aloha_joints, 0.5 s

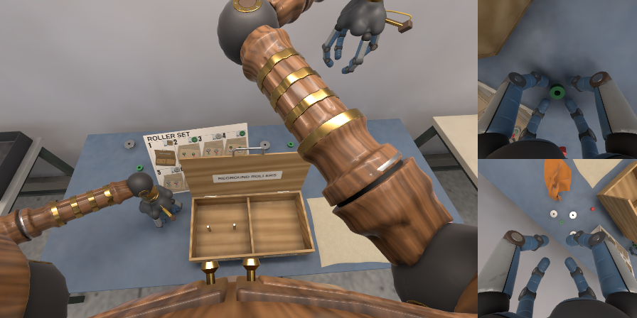R joints -31 96 82 93 84 98 28, 713 -388 503, 0 0 -100, 0 100 0, 54, tips 0 -37 179, 37 0 179, 0 37 179, -37 0 179. L joints 79 64 -133 122 -137 73 -120, 404 300 18, 0 0 -100, -100 0 0, 54, tips 0 37 179, 37 0 179, 0 -37 179, -38 0 179. Torso joints 495. Base. Camera 105 -2 924, 51 -4 -86, -7 -100 0
[1.384, 1.119, -2.320, 2.123, -2.385, 1.275, -2.093, 0.28, 0.000, 0.037, 0.179, 0.037, 0.000, 0.179, 0.000, -0.037, 0.179, -0.038, 0.000, 0.179, -0.542, 1.677, 1.426, 1.617, 1.459, 1.708, 0.481, 0.28, 0.000, -0.037, 0.179, 0.037, 0.000, 0.179, 0.000, 0.037, 0.179, -0.037, 0.000, 0.179, 0.495, 0.000, 0.000, 0.000]

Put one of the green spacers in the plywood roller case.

[1.384, 1.119, -2.320, 2.124, -2.385, 1.274, -2.093, 0.20, 0.000, 0.028, 0.179, 0.029, 0.000, 0.179, 0.000, -0.029, 0.179, -0.029, 0.000, 0.179, -0.542, 1.677, 1.426, 1.617, 1.459, 1.708, 0.481, 0.28, 0.000, -0.037, 0.179, 0.037, 0.000, 0.179, 0.000, 0.037, 0.179, -0.037, 0.000, 0.179, 0.495, 0.000, 0.000, 0.000]
